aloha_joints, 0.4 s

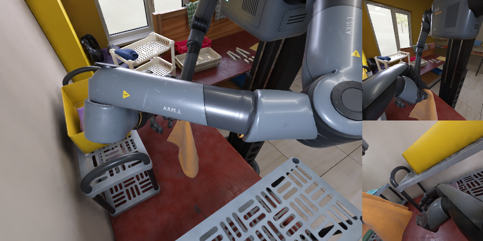R joints 5 27 -59 85 -4 7 104, 427 79 190, -11 94 -33, 99 9 -9, 20, tips 17 31 122, 25 66 123, 6 68 124, -15 70 121. L joints 37 56 -37 94 123 -105 -49, 406 205 382, -62 5 -78, 24 96 -13, 0, tips 15 -39 124, 24 -52 126, 6 -45 123, -13 -47 121. Torso joints 870. Base. Camera 500 534 743, -19 -63 -75, -94 33 -3
[0.652, 0.979, -0.648, 1.644, 2.148, -1.840, -0.853, 0.00, 0.015, -0.039, 0.124, 0.024, -0.052, 0.126, 0.006, -0.045, 0.123, -0.013, -0.047, 0.121, 0.086, 0.467, -1.037, 1.482, -0.072, 0.120, 1.822, 0.21, 0.017, 0.031, 0.122, 0.025, 0.066, 0.123, 0.006, 0.068, 0.124, -0.015, 0.070, 0.121, 0.870, 0.000, 0.000, 0.000]

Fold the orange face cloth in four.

[0.652, 0.979, -0.648, 1.644, 2.149, -1.840, -0.853, 0.00, 0.019, -0.060, 0.116, 0.023, -0.038, 0.119, 0.006, -0.043, 0.122, -0.012, -0.047, 0.121, 0.292, 0.475, -1.213, 1.394, -0.029, 0.134, 1.884, 0.29, 0.017, 0.025, 0.124, 0.025, 0.069, 0.125, 0.006, 0.069, 0.125, -0.015, 0.070, 0.121, 0.870, 0.000, 0.000, 0.000]
